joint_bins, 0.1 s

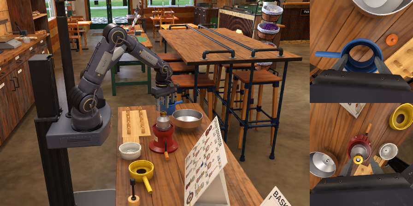R joints -38 39 -22 97 -7 53 83, 462 -67 995, 0 0 -100, -86 -51 0, 52. L joints 22 52 10 76 -36 52 -49, 553 342 856, 0 0 -100, -82 -58 0, 83. Torso joints 563. Base. Camera 272 -1530 1602, 9 93 -37, 99 -11 -2

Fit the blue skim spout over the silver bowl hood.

136 120 130 141 121 121 105 121 118 119 128 137 130 131 148 199 128 128 128 128
